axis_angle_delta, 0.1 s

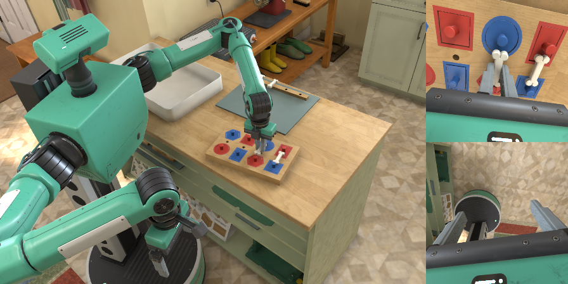R 523 -335 1133, 0 0 -100, 0 -100 0, 110. L 526 283 886, 0 0 -100, 99 -16 0, 12. Base. Camera 850 -691 1882, -35 65 -68, 92 39 -10

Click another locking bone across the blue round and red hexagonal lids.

right position: 0.0 0.0 0.0
left position: 0.0 -0.1 -0.3; rotation: 0.01 0.14 0.99 0.5; gripper: 0.0
base: 0.0 0.0 0.0
